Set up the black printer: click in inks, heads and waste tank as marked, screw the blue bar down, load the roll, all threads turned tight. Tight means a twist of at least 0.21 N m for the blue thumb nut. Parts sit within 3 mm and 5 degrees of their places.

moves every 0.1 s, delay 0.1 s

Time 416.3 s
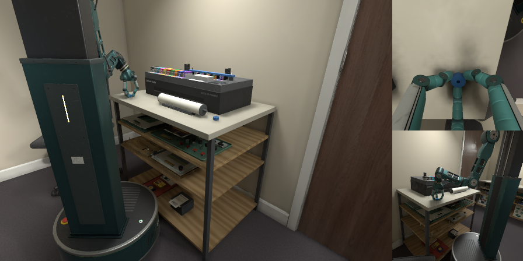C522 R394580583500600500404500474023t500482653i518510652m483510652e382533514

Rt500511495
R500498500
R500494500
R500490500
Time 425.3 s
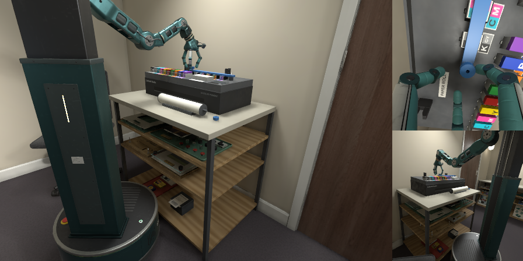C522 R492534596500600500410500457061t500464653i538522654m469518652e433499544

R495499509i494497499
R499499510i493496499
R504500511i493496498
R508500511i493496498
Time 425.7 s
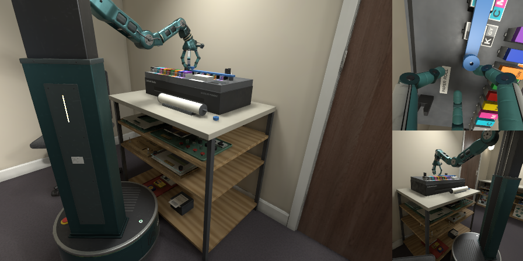C522 R491534599500600500409500458059t500464653i536521653m469518652e433497546

R513500509i492495498
R518500505
R520501499i496498499
R517502494i500500501
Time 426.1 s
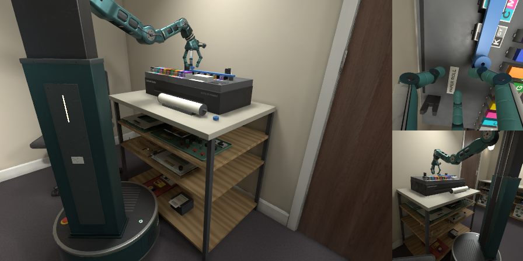C522 R497533602500600500409500458051t500464653i525514650m469518652e436491548

R513502490i503502502
R509501488i506503502
R505502487i508505502
R501502487i509505502
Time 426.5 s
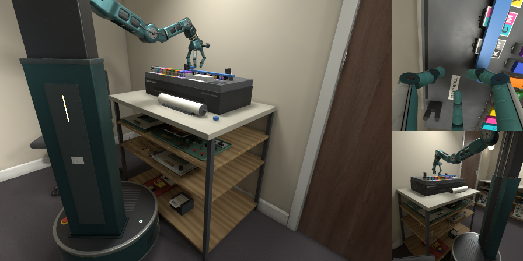C522 R500533598501600500410501457050t500464653i524514650m469518652e438491546

R496503488i511506503
R490503489i512507503
R486503491i511507503
R482503493i510506502
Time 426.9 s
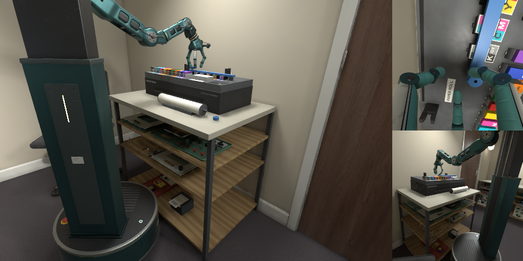C522 R499533594501600500410501457058t500464653i534520653m469518652e436496543

R486502498
R494500500i501500500
Ri497498499
R502501499i494497499
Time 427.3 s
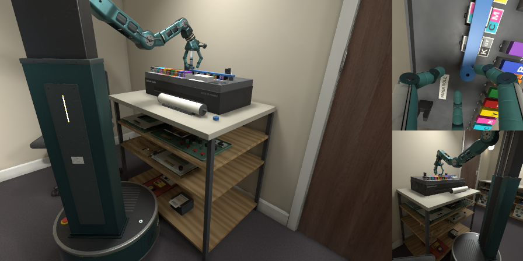C522 R495534594500600500410500457061t500464653i538522654m469518652e434498543

R501500499i493496499
R495499502i493496499
R490499506i492496498
R488501509i492495498
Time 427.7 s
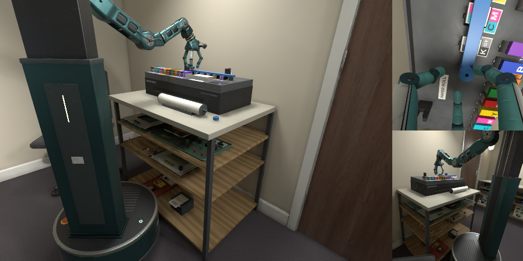C522 R494534594500600500410500457059t500464653i536521653m469518652e434499543

R490501510i491495498
R494500512i491495498
R499500513i491495498
R504499513i492495498
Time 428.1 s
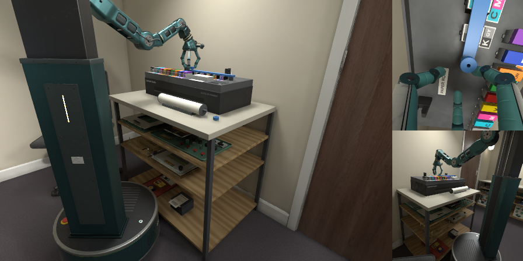C522 R491534598500600500409500458056t500464653i532518652m469518652e432498545

R509499511
R513500508
R515501504i499499500
R516501499i502501501
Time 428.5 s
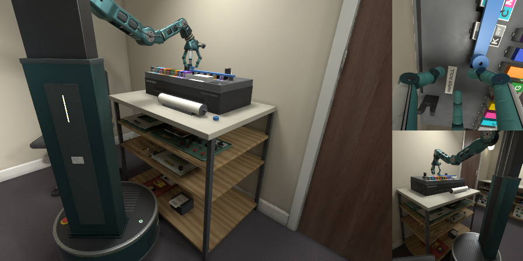C522 R495534602500600500409500458050t500464653i524514650m469518652e435492548

R515501495i505503502
R513502491i506504502
R510502489i508505502
R505502487i510506503
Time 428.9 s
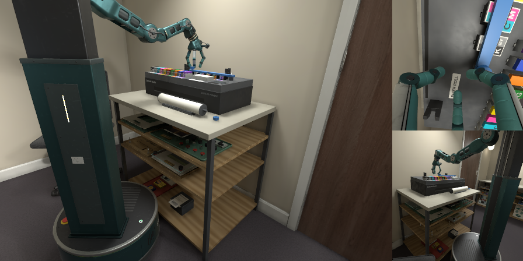C522 R500533599500600500410500457050t500464653i524514650m469518652e438490547

R500502487i511506503
R495503488i512507503
R490503490i512507503
R486502493i511506502
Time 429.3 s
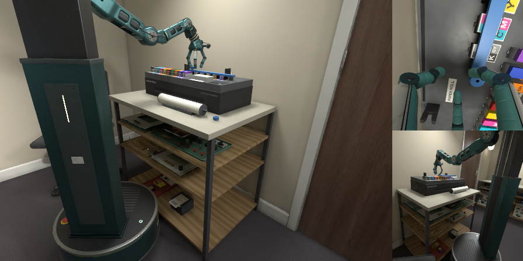C522 R500534595501600500410501457056t500464653i532518653m469518652e437494544

R482502497
R483501501i502501500
R486501503i498499499
R489501505i496498499
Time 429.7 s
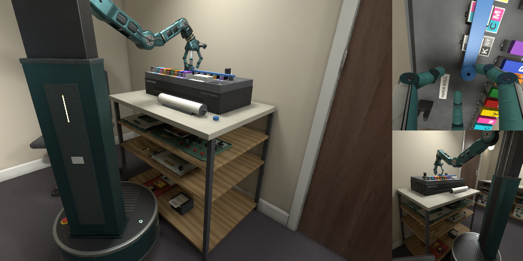C522 R493534595500600500410500457062t500464653i539522654m469518652e433499543

R491501507i495497499
R495500509i494497499
R499499510i493496499
R504499511i494496499
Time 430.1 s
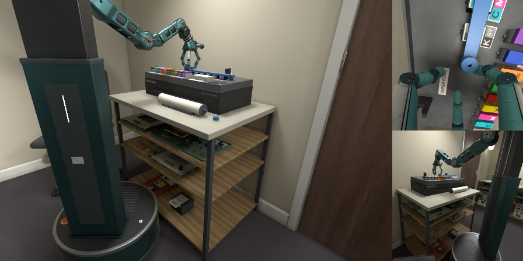C522 R491534598500600500410500457059t500464653i536521653m469518652e432498545

R508500511i493496499
R513500509i492496499
R518500505i492495499
R521500500i495497499
